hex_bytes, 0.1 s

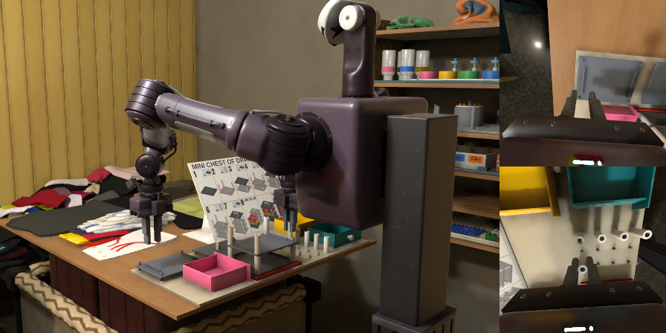R 133 479 1646, 0 100 -1, 69 0 -72, 15. L -268 438 1391, 0 100 0, 72 0 69, 22. Base. Camera 554, 0 17 99, 100 0 0

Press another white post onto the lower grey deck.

7B584F717800800800FFC7FC8027FD800800800CC1800800800
